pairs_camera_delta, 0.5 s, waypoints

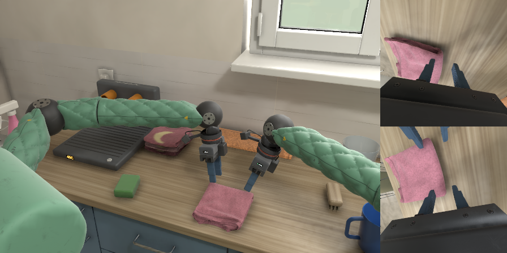R 191 180 1111, -31 83 47, 41 -33 85, 42. L 84 161 1155, 12 94 30, 41 -33 85, 43. Camera 744, -2 -88 -47

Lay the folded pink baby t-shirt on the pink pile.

R: position x=+0 y=+27 z=+13 | L: position x=+0 y=+28 z=+12 rotation rx=+0.5 ry=+0.7 rz=-0.2
